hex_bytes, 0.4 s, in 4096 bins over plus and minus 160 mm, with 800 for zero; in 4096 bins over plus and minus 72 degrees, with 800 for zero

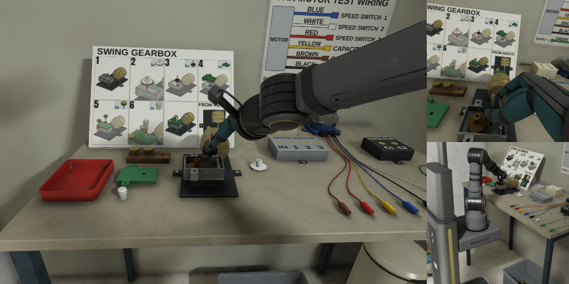R 6 223 465, -60 78 19, 26 -4 96, 7, tips 13 25 104, 13 53 106, 6 37 56. Base. Camera 1179, 2 42 91, 100 -4 0

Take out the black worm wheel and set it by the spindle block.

9F49459878118007EBFFF7FD80D7F58057F27F68018077F0800800800
